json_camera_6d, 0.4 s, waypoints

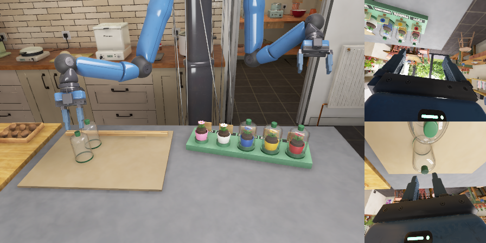R -390 16 891, 12 99 5, 98 -12 14, 36. L 525 -206 974, -15 95 -29, 97 9 -23, 94. Base. Camera 1487, -4 -87 -50
{"right": {"position": [-0.390, 0.016, 0.891], "rotation": [-0.147, -0.034, 0.989, 0.982, -0.125, 0.142], "gripper": 0.036}, "left": {"position": [0.525, -0.206, 0.974], "rotation": [0.194, 0.314, 0.930, 0.969, 0.086, -0.231], "gripper": 0.094}, "base": [0.000, 0.000, 0.000]}

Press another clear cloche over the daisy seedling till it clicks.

{"right": {"position": [-0.389, 0.036, 0.901], "rotation": [-0.147, -0.034, 0.989, 0.982, -0.125, 0.142], "gripper": 0.036}, "left": {"position": [0.525, -0.206, 0.974], "rotation": [0.194, 0.314, 0.930, 0.969, 0.086, -0.231], "gripper": 0.094}, "base": [0.000, 0.000, 0.000]}
